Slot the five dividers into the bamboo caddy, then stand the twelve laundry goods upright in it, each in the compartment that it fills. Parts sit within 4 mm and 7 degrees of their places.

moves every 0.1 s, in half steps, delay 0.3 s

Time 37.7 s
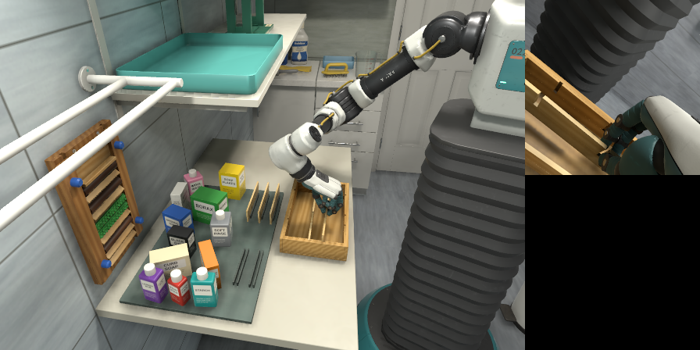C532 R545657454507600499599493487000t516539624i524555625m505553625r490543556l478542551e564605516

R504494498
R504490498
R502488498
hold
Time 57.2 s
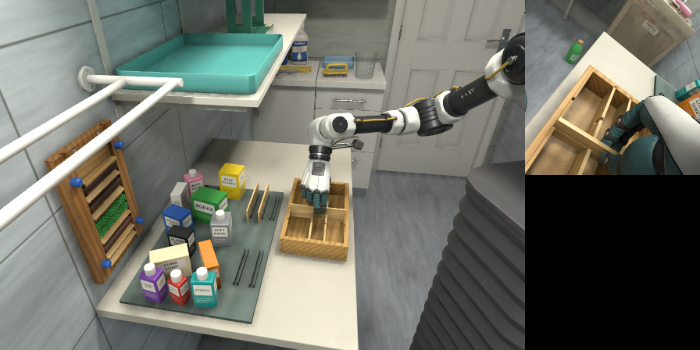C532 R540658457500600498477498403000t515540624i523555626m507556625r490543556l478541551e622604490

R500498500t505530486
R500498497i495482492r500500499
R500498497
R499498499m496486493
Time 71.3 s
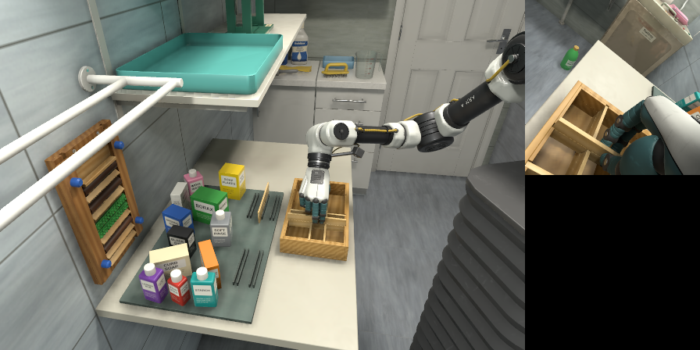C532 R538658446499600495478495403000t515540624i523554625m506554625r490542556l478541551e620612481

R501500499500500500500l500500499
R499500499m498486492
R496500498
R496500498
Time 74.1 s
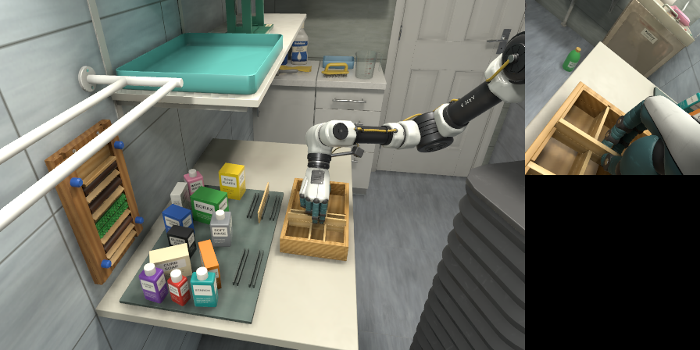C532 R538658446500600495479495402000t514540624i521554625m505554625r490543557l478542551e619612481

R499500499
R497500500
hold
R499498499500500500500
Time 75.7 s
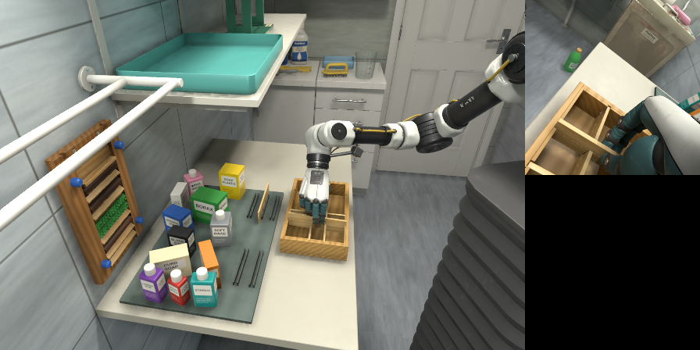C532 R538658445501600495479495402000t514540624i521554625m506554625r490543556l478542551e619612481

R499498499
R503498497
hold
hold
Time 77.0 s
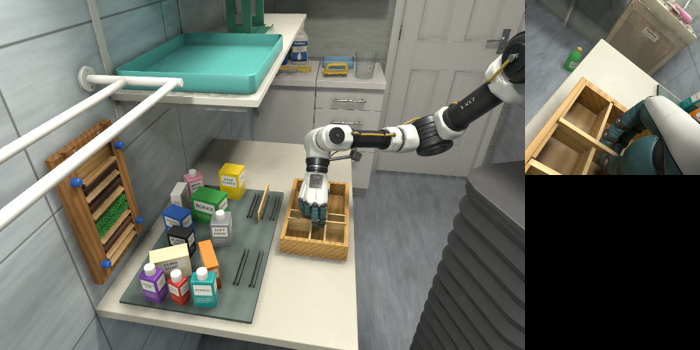C532 R538662446501600495479495402000t514539624i524553625m506554625r490543556l478542551e618613478

hold
Rt501512496i499494497m500494497
Rt500504499i500498499m500498499
Rt500499500i500501500m500501500
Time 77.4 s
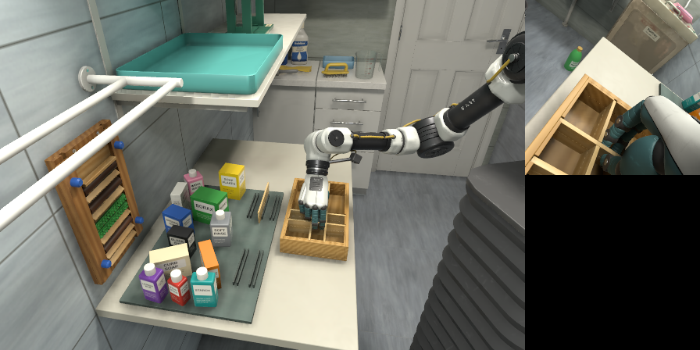C532 R538663446501600495479495402000t514539624i524554625m506554625r490543556l478542551e619614478

Rt500497500i500503500m499503500
Rt500495500i500505500m499505500
Rt500494500i500506500m500506500r500498504l500498504
Rt501496500i500506500l500499503
Rt501499500i499505500m501503500r500498507l501498506
R500494497i500501500m501500500r500500504l501499503
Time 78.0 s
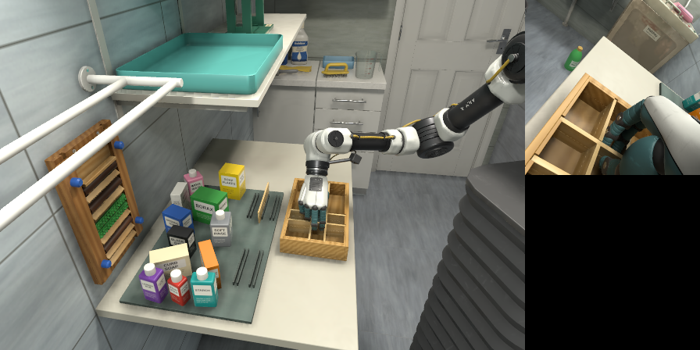C532 R538664446501600495479495402008t514535624i524558625m505558625r490543556l478542551e619614477

R500474497i500499500m500499500r500500502l500500502
R499450499t500499500i500499500m500501500r500500502l500500502
R494432505500508500500m500501500
R484432512501518499500
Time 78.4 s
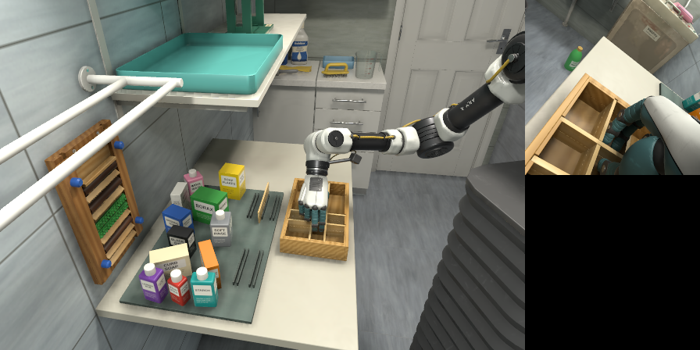C532 R538664446501600495479495402014t515533624i524563625m507561625r490541562l479539556e619614477

R467452526501536499500r500500502l500500502
R451476538503552500500
R440496553503566500500l501500501
R434502561501572501500r500499501
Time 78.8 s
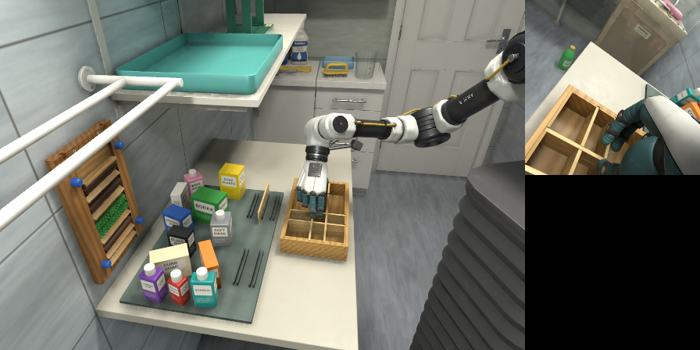C532 R536652447501600495471496404015t515532624i523562625m506562625r490541564l478539558e618609484

R434504567500578503500
R435502569500578503500
R436500570501578504500
R435496571504578504500
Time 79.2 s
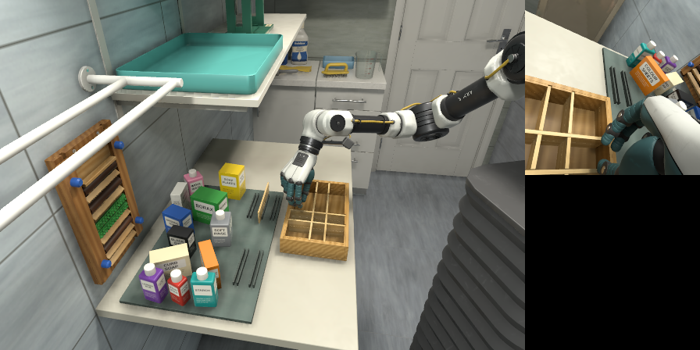C532 R524651458500600496434497425015t515532624i523562625m506562625r490540566l479539559e618606487

R436492573505580503500
R441488569504578502500
R450494561503572500500
R463504549501560499500
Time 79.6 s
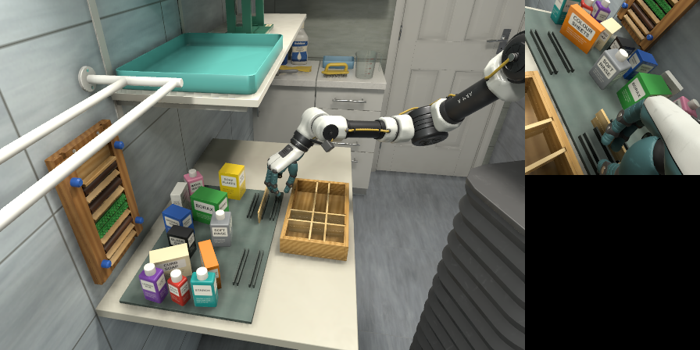C532 R512651472496600497405496468015t515532624i523562625m506562625r490540566l479539559e617608484

R475520533501542499500
R485528519501524499500
R495524507501512499500
hold
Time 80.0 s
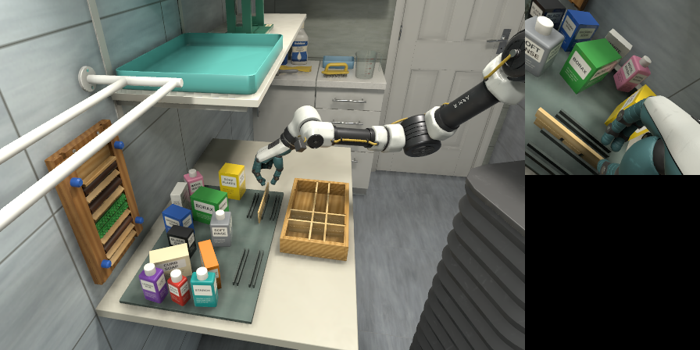C532 R503651484496600500401496512015t515532624i523562625m506562625r490540566l479539559e609612476

R501500499
hold
hold
R503506497501498501500
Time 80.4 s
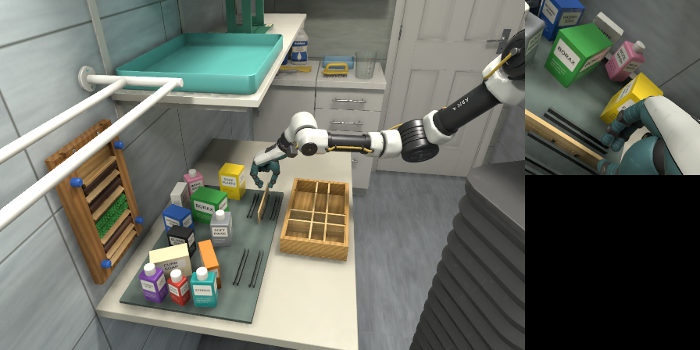C532 R501655486497600500402497520015t515532624i523562625m506562625r490540566l479539559e607614472

R503516497
R503528497
R501532499501500501500t500505500i500496500m500495500
R501526499
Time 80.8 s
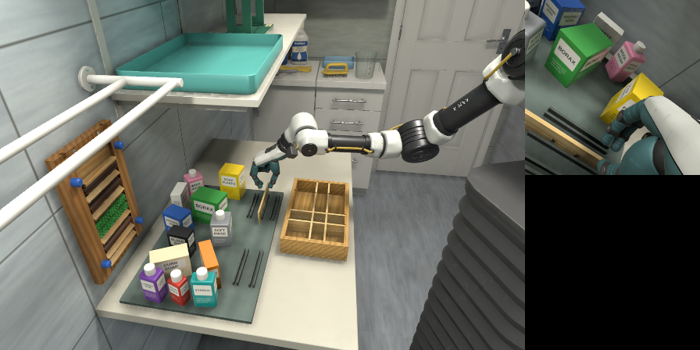C532 R501656485496600501402496519015t515532624i523562625m506562625r490540566l479539559e607614471

R501516499t500505500i500495500m500495500
Rt500505500i500495500m500495500
Rt500505500i500495500m500495500
Rt500505500i500495500m500495500
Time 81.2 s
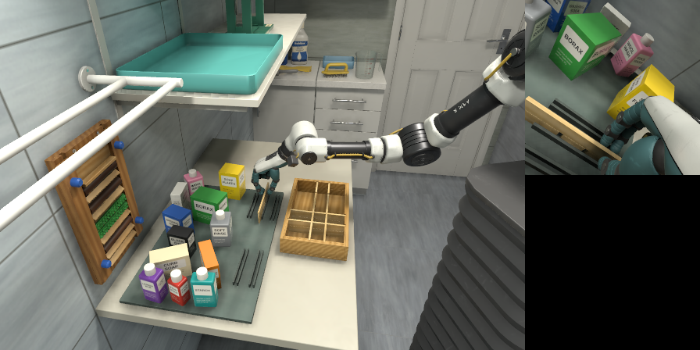C532 R501662486496600501402496519008t515536625i523558625m507558625r490540566l479539559e607615469

Rt500503499i500499499m500498499
Rt501509496i499497498m499497497r500501498l500500499
Rt502515494i499495497m499495496r500500497l500500497
R501494499t502516494i498493497m499493496
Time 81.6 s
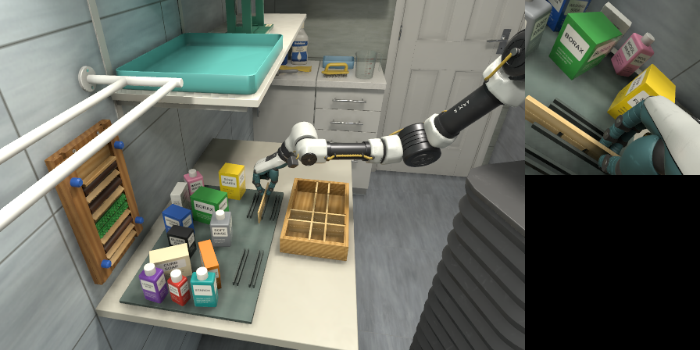C532 R501663486496600501402495519002t515537625i524554626m507554626r490540566l479539559e607615469

R501482499t502514495r500500497
R501464499r500500497l501500498
R503440497500494500500i499493498l501501498
R506426498500484500500r500500497l501501498
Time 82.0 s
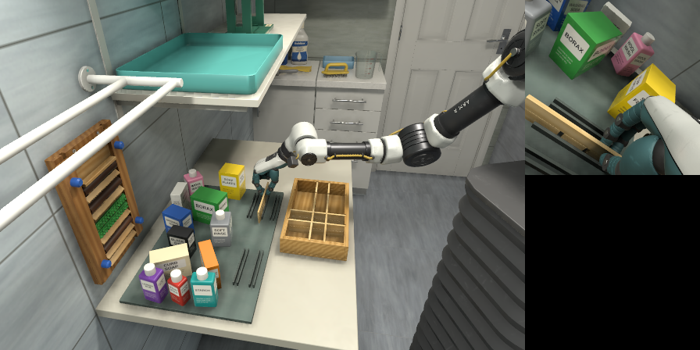C532 R501663486496600501402496519000t515539624i524555625m506555625r491540563l479539557e607615469

R509432495500466500500l500500498
R513448494499452499500r500500497l500500498
R520462490499436499500
R528466489499428499500t501514495r499501498l500501498
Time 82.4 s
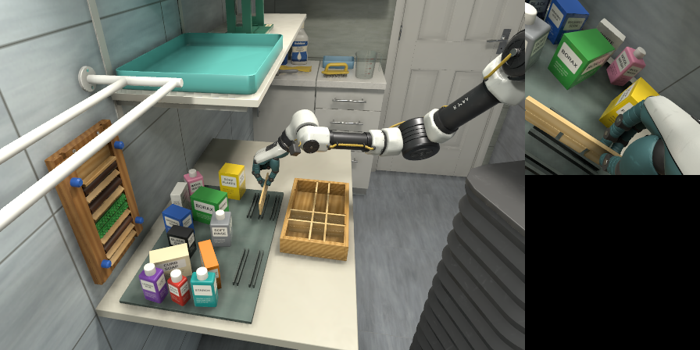C532 R502652485496600501401496512000t515539624i524554625m506554625r491540560l479540554e608613473

R539468489499422501500
R553472490499420501500
R568480493499420501500m500494497r500501499l500501499
R581488492499420499500
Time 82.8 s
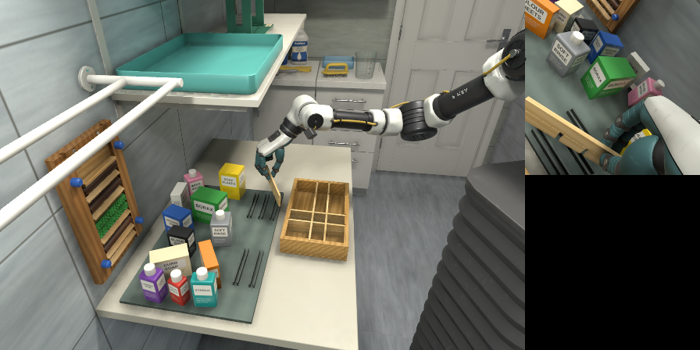C532 R506645484497600500404497471000t515539624i524554625m506554625r490540558l479541552e609605485

R585492496499422499500
R587494498499422499500r500502499
R581500500499426501500
R571508501499436501500
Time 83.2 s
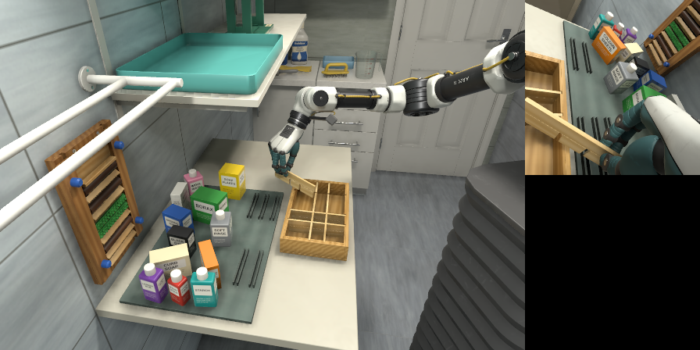C532 R519642483497600498432496427000t515539624i524554625m507555625r490541556l478542551e614592497

R549522501499454499500
R531530502499472499500
R514524498499488499500
hold
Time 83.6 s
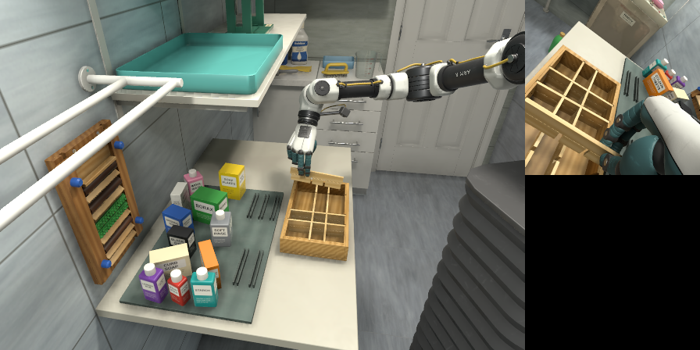C532 R533643483497600496472496404000t515539624i524554625m507555625r490543556l478542551e616584503

hold
hold
R500510500499502493500
R499522501495504486500
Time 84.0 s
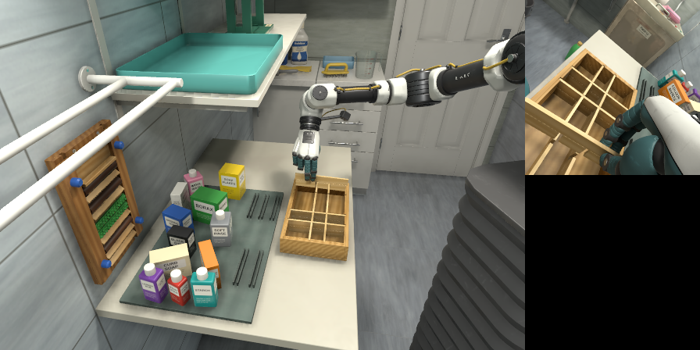C532 R536648483498600495480495402000t515539624i524554625m507555625r490543556l478542551e616587501

R497526497496504487500
R497518497
R499510499501500499500
R499504501
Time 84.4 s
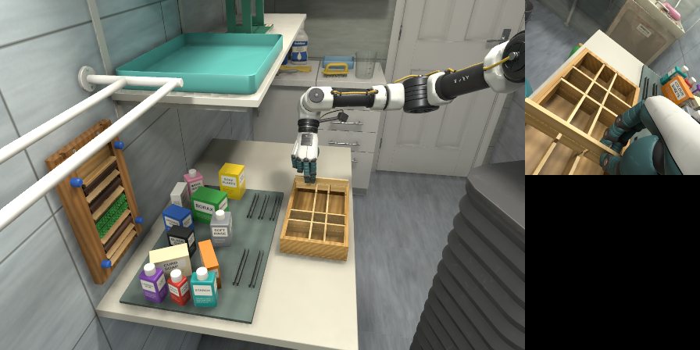C532 R536650483504600493478494403000t515539624i524554625m507555625r490543556l478542551e614590498

hold
R501498499500500503500
R504498496501500504500
R507498493
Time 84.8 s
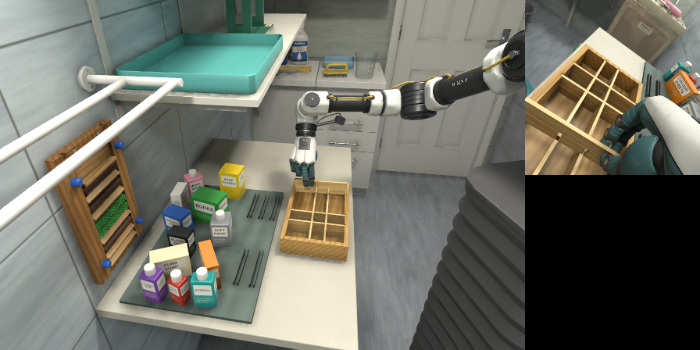C532 R535653484506600494478495403000t515539624i524554625m507555625r490543556l478542551e612594495

R506498495501500504500
R503498497
R500500500
R499502501
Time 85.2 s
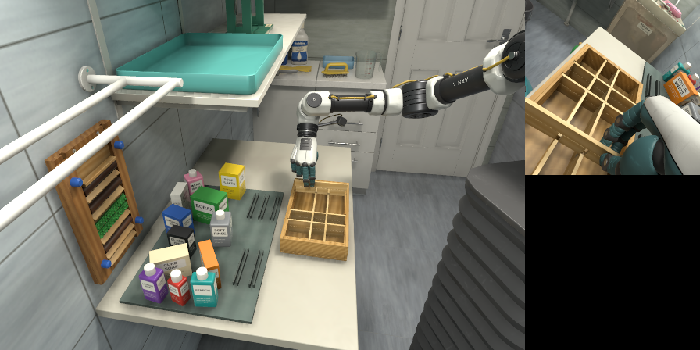C532 R536653483504600494478495403000t515539624i524554625m507555625r490543556l478542551e613593496

R500510500
R501514499
R502510496t503514495i498493497m499494498
R500502497
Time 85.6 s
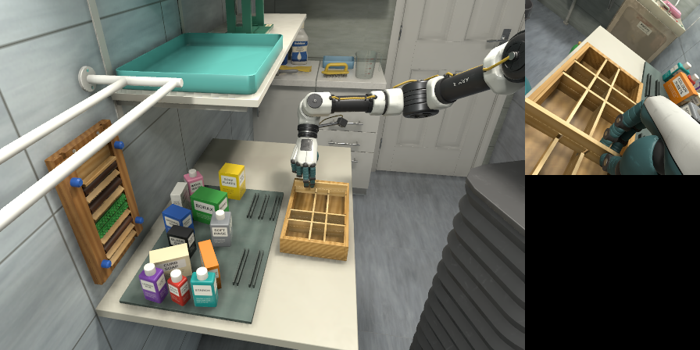C532 R535654483502600494478495403000t515539624i524554625m507555625r490543556l478542551e613593496

hold
hold
R503500500501498504500
R506502500501498507500
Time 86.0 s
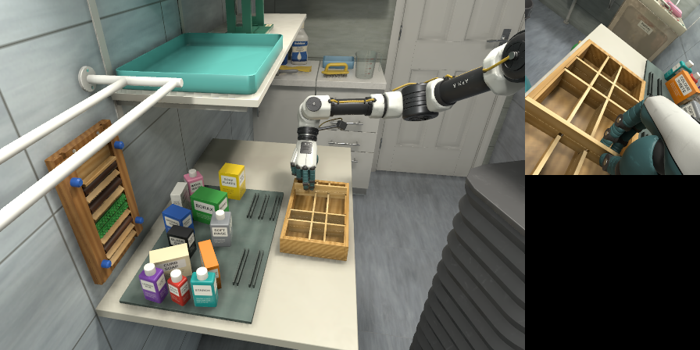C532 R535656483502600494478495403000t515539624i523554625m506554625r490543556l478542551e613595495

R504504499500498506500
R503502497
R500502494
R500500494
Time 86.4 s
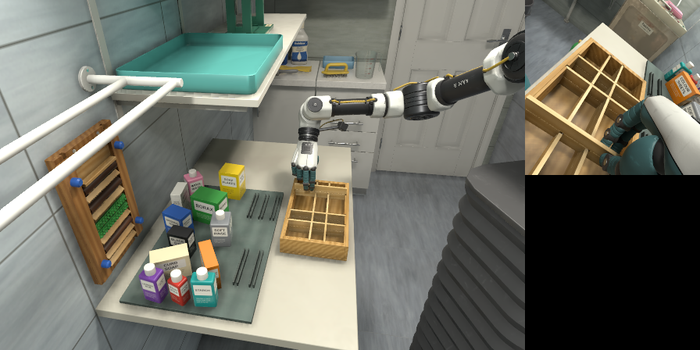C532 R536657484500600494479494402000t515539624i523554625m506554625r490543556l478542551e614594496

R499498493
R500498494
hold
R503498500
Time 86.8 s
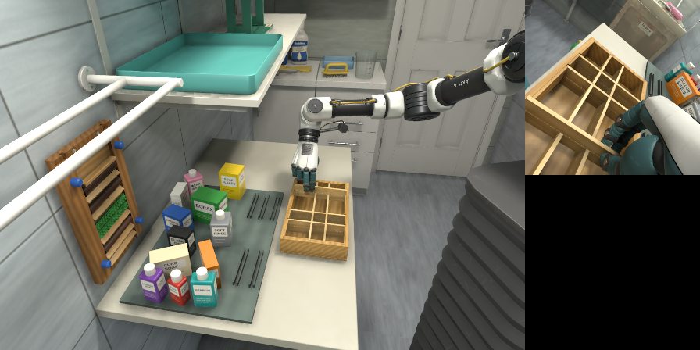C532 R536658483499600494479494402000t515539624i523554625m506554625r490543556l478542551e614595495

hold
R503498500
hold
Rt501514495
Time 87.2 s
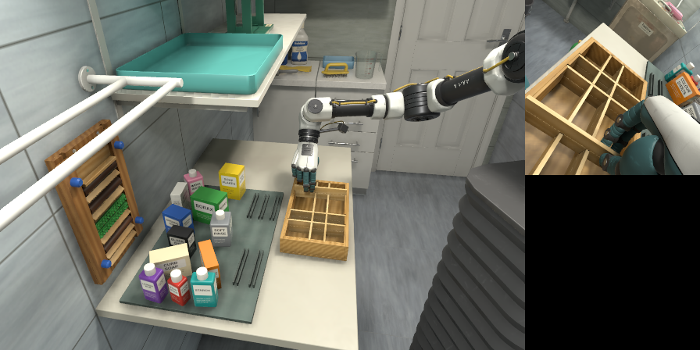C532 R536658483499600494479494402000t515539624i523554625m506554625r490543556l478542551e614595495

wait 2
R501498501501500501500t502517493i498491496m499492496
Rt504526488i497487494m499488493r500500501
R501498499t504529486i497485493m499486492
R500498497r499500500
hold
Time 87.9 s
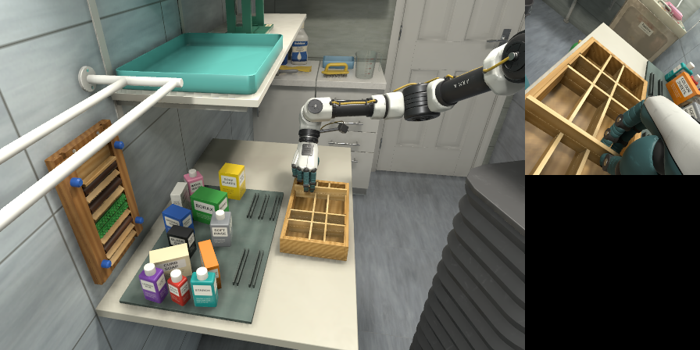C532 R536658483499600494479494402000t515539624i523554625m506554625r490543556l478542551e614595495

R499500499
R501500499
R506500498
R506500498
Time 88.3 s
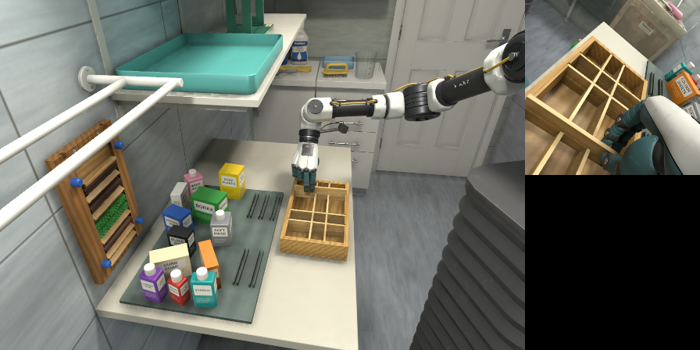C532 R536658483499600494479494402000t515540624i523554625m507554625r490543556l478542551e614595495

R503500497
R501500499
hold
hold
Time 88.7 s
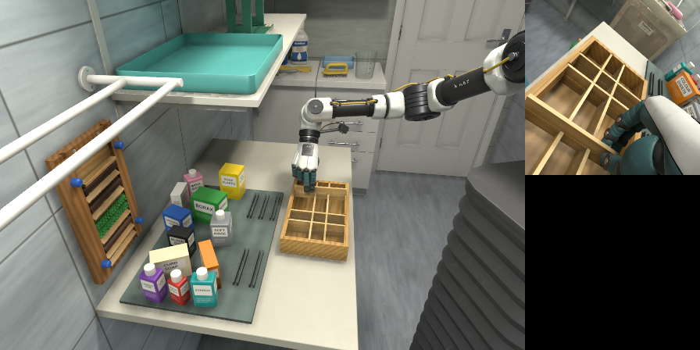C532 R536658483498600494479494402000t515540624i523554625m507554625r489543556l478542551e614595495

R501498499500500503500t504526488i497486494m498487493
R501496499t503522490i498488495m499489494
R501496499501502504500t503519492i498490496m499490495
R500496497501504501500t502518493m500491495
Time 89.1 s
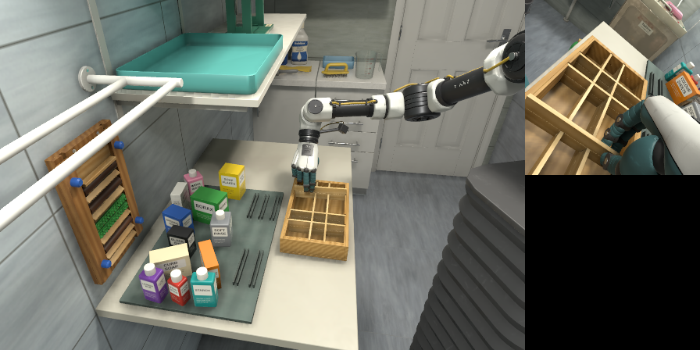C532 R535658483499600494479494402000t515540624i523554625m507554625r489543556l478542551e614595495

R502498496501504501500t502516494i498491497m499492496
R500498494500504500500t502515494i498492497
R500498497500500500500t502515495
R501498499500498500500i498493497
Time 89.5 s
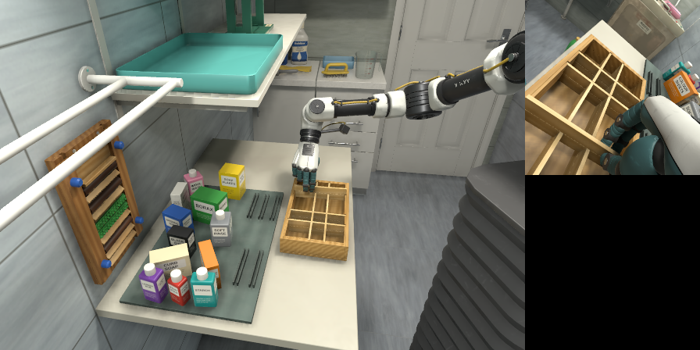C532 R535658483497600495478494403000t515540624i523554625m506555625r489543556l478542551e615594496

R501498499500496500500t502514495m499493496
hold
hold
Rm500493497
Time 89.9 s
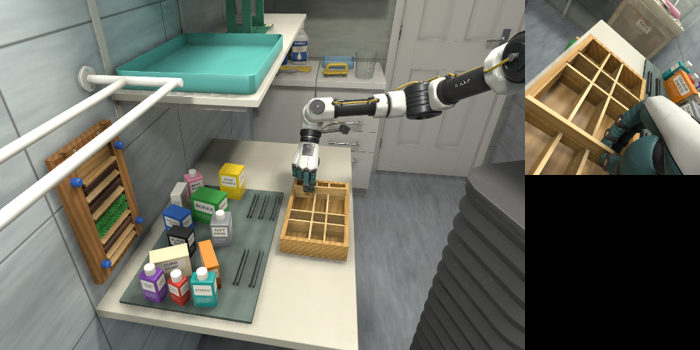C532 R536658483497600495478494403000t514539624i523554625m506554625r489543556l478542551e615594496

hold
hold
R500496497500502503500
R500496497501504504500
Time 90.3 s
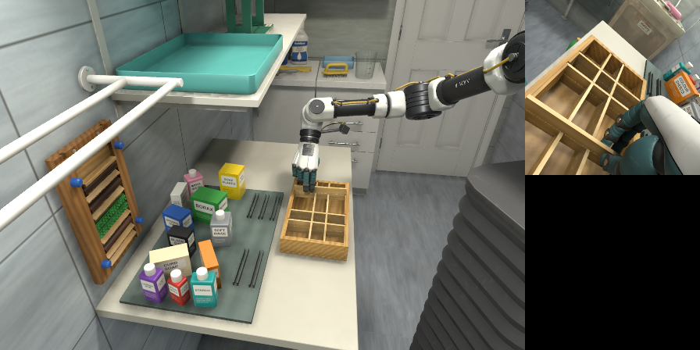C532 R536658483497600494479494403000t514539624i523554625m506555625r489543556l478542551e615594496

hold
R502498496501504501500
R499498496500504500500
R500498497
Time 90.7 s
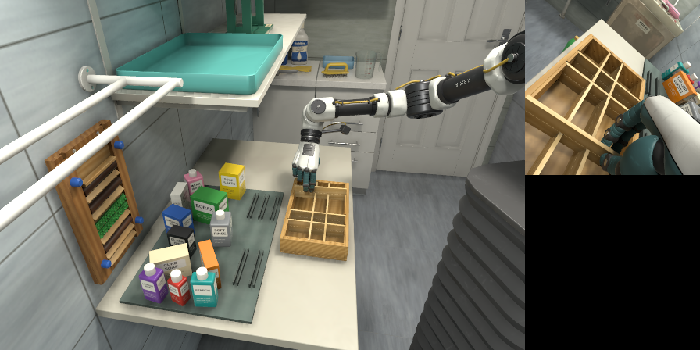C532 R535658483495600495477494403000t515539624i523554625m506555626r489543556l478542551e616594497

R500498497500498500500
R501498499
hold
hold
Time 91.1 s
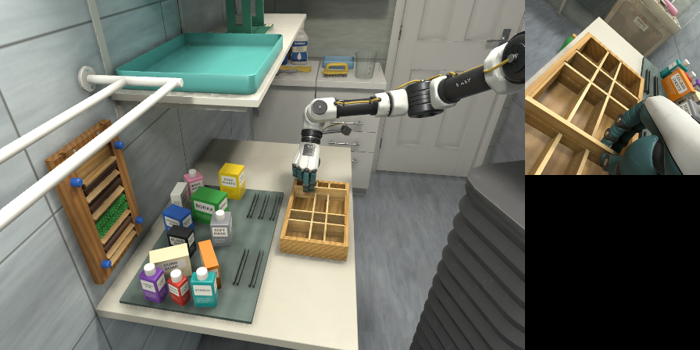C532 R535658483495600495475494403000t515539624i523554625m506555626r489543556l478542551e617593497

R501504499t503521491i498490496m499489494
R501514499t504528487i497486494m499485492
R501520499t504529486m499485491
R500520497i497485493
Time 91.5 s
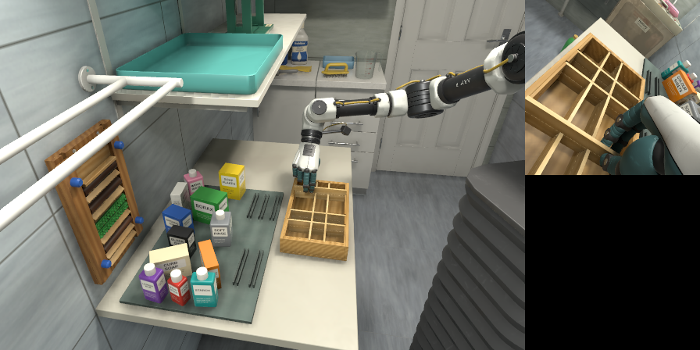C532 R535659483495600495477494403000t515539624i523554625m506555626r489543556l478542551e617594497

R500514497
R499510499
hold
hold
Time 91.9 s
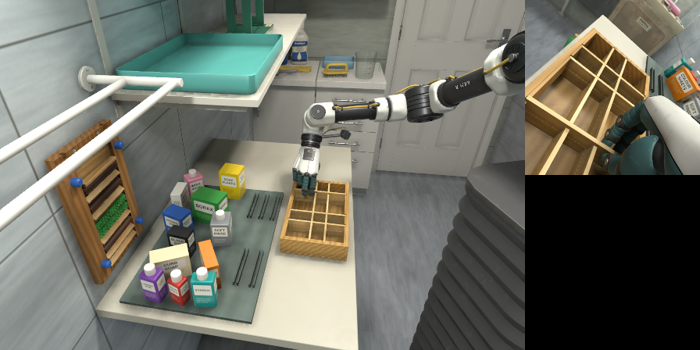C532 R536663483495600495477494403000t514540624i522554625m503554625r489543556l478542551e616596495

hold
Rt502515494i499493497m502491495
Rt500499500i500499500m500499500
Rt500498500i500502500m499502500
Rt500496500i500504500m499504500
Rt500497500i500505500m499504500
hold
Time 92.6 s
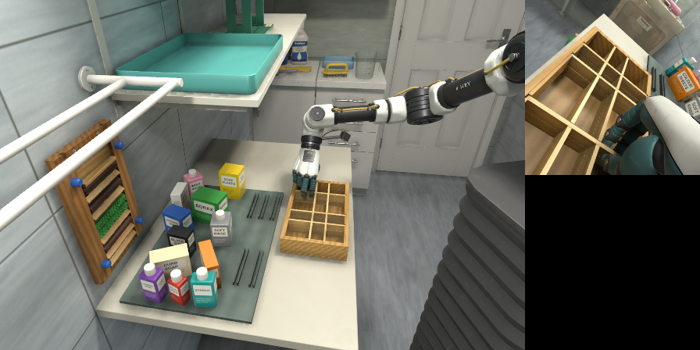C532 R536664483495600495477494403000t514538624i523554625m502554625r489543556l478542551e615597494

Rt500498500m502502500r500498502l500499501
Rt501498500r500499504l501498505
R503484497i501501500m504502500r501497505l500499504
R501464499r500499506l500499503
